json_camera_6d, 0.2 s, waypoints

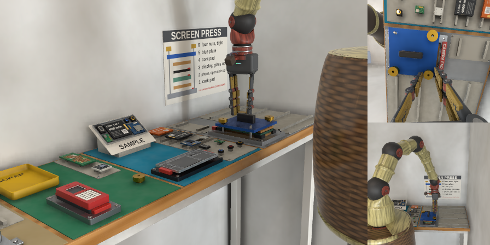R 191 -45 1352, 3 97 25, -84 -11 54, 35. Base. Camera 366, -2 -97 -25
{"arm": {"position": [0.191, -0.045, 1.352], "rotation": [-0.546, 0.227, -0.807, -0.837, -0.108, 0.536], "gripper": 0.035}, "base": [0.000, 0.000, 0.000]}

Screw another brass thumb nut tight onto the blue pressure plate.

{"arm": {"position": [0.191, -0.045, 1.352], "rotation": [-0.545, 0.233, -0.805, -0.837, -0.103, 0.537], "gripper": 0.022}, "base": [0.000, 0.000, 0.000]}
